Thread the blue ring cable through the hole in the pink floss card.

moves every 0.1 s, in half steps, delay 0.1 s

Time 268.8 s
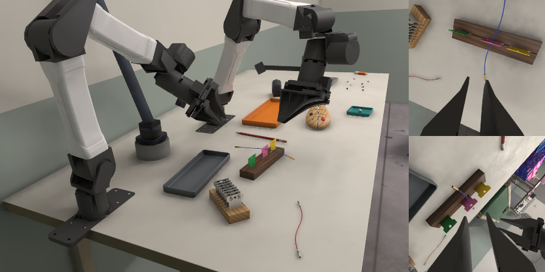C521 R508573471582557491550438560024 L542573453476592471558538572020

done
